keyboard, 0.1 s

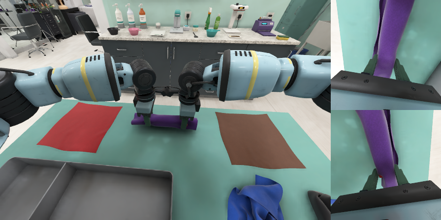R 76 387 311, -1 100 1, 10 -1 99, 43. L -69 388 325, 0 100 0, -10 0 -99, 44. Base. Head 0 46. Camera 1265, 0 72 70, 100 0 0

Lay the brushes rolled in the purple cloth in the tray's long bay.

R> r12 s1 x2 L> r11 s1 x2
